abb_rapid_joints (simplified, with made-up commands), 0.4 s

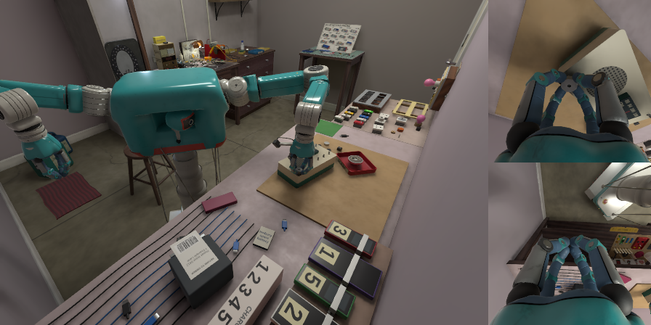R joints 106 90 -83 124 113 -88 -33, 369 -318 177, 0 1 -100, 3 100 1, 5, tips 0 -9 124, 9 0 124, 0 9 123, -9 0 123. L joints 56 95 -49 114 -81 85 -116, 394 436 83, 0 -1 -100, -87 -50 0, 17, tips 0 15 123, 16 0 122, 0 -16 122, -15 0 122. Torso joints 337. Base. Camera 984 138 598, -79 13 -60, 18 98 -2
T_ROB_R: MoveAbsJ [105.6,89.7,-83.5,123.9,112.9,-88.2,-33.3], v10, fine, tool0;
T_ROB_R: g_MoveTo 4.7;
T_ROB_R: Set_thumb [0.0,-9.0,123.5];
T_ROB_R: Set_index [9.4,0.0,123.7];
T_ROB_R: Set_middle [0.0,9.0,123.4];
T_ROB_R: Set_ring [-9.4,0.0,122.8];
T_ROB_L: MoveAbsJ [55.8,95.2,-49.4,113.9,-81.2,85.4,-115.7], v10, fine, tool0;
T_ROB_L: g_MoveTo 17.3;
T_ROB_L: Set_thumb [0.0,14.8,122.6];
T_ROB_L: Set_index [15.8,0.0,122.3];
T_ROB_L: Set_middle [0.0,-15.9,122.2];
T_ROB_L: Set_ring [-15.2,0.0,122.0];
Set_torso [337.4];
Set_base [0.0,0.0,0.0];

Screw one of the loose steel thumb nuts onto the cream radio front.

T_ROB_R: g_MoveTo 4.1;
T_ROB_R: Set_thumb [0.0,-8.8,123.4];
T_ROB_R: Set_index [9.8,0.0,123.4];
T_ROB_R: Set_middle [0.0,9.2,122.7];
T_ROB_R: Set_ring [-9.1,0.0,122.6];
T_ROB_L: MoveAbsJ [53.8,94.6,-47.1,113.7,-81.6,86.2,-164.9], v30, fine, tool0;
T_ROB_L: g_MoveTo 2.5;
T_ROB_L: Set_thumb [0.0,1.8,115.7];
T_ROB_L: Set_index [-1.2,0.0,113.2];
T_ROB_L: Set_middle [0.0,2.7,111.7];
T_ROB_L: Set_ring [0.6,0.0,113.9];
Set_base [-0.1,0.0,0.0];
